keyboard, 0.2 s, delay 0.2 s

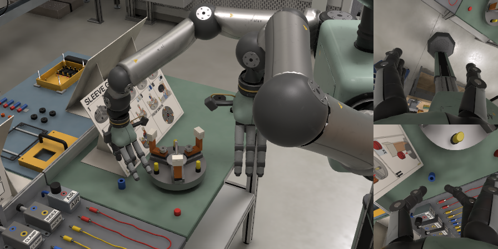R -203 1002 1192, 0 100 0, 67 0 -75, 36, tips 0 -28 145, 23 100 131, 0 26 147, -23 98 133. L 129 680 854, 0 100 0, 6 0 100, 126, tips 0 76 145, 23 -74 147, 0 -74 147, -23 -74 147. Base. Camera 1119, 0 59 81, 100 1 0

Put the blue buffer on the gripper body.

R> f15 x1
